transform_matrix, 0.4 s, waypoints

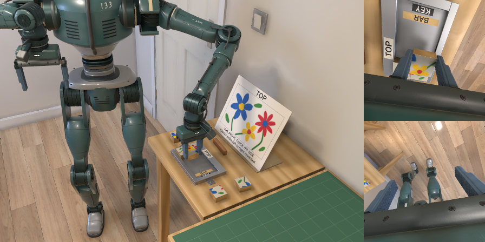R 396 -129 1147, 0 0 -100, 0 -100 0, 110. L 439 325 862, 0 1 -100, 31 -95 -1, 43. Base. Camera 1357 113 1666, -80 15 -58, 16 99 3
right matrix: 1.000 0.000 -0.001 0.396 0.000 -1.000 0.000 -0.129 -0.001 0.000 -1.000 1.147; gripper: 0.110
left matrix: 0.951 0.308 0.002 0.439 0.308 -0.951 0.007 0.325 0.004 -0.006 -1.000 0.862; gripper: 0.043
base: 0.000 0.000 0.000

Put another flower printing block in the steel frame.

left matrix: 0.950 0.313 0.001 0.439 0.313 -0.950 0.007 0.325 0.003 -0.006 -1.000 0.853; gripper: 0.030
